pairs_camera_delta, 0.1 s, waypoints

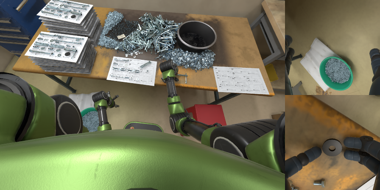R 217 -128 888, 0 36 93, -88 45 -17, 33, tips 0 -26 129, 12 25 131, -12 25 131. L -261 41 941, -8 -15 99, 57 80 17, 126, tips 0 75 145, 12 -74 147, -12 -74 147. Camera 1533, 0 -36 -93

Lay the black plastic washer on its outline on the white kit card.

R: position x=+0 y=+0 z=+0 rotation rx=+0.5 ry=-0.1 rz=+0.0 grip=-2 thumb thumb_x=+0 thumb_y=+2 thumb_z=+1 index index_x=+0 index_y=-3 index_z=+0 middle middle_x=+0 middle_y=-3 middle_z=+0 | L: position x=+0 y=+0 z=+0 rotation rx=+0.1 ry=+0.2 rz=-0.2
